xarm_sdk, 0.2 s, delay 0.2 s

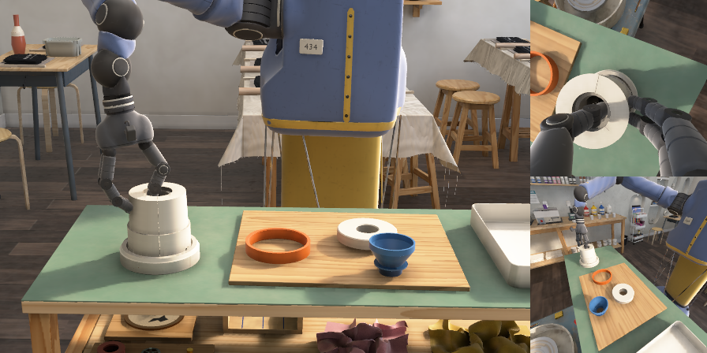R 870 -344 137, 8 17 -98, 44 -89 -12, 28, tips 0 -26 176, 15 23 178, -15 25 178. Camera 2259 97 664, -94 -12 -32, -13 99 1
arm.set_servo_cartesian([870.5, -344.2, 137.2, -172.9, -8.6, 24.9])
arm.set_gripper_position(155)
arm.move_thumb(0.0, -26.3, 176.1)
arm.move_index(15.2, 23.2, 178.2)
arm.move_middle(-15.2, 24.7, 177.6)

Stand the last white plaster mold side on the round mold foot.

arm.set_servo_cartesian([870.9, -344.2, 141.2, -172.9, -8.7, 24.9])
arm.set_gripper_position(201)
arm.move_thumb(0.0, -31.5, 176.6)
arm.move_index(15.2, 28.1, 178.6)
arm.move_middle(-15.2, 29.6, 177.8)
